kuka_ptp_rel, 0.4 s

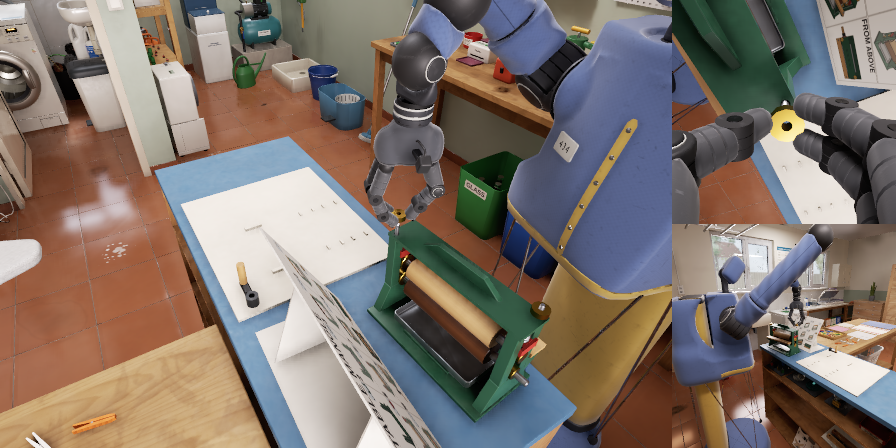R joints 137 18 -112 123 -61 34 -155, 556 26 1140, 0 -1 -100, 98 -18 1, 15, tips 0 -20 176, 15 16 178, -15 18 177. Torso joints 644. Base. Camera 831 580 1595, -21 -75 -62, -96 27 0

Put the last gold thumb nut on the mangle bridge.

PTP_REL {A1 -0.79, A2 -0.11, A3 -0.29, A4 0.30, A5 0.21, A6 -1.06, A7 0.23}
GRIP(0.4)
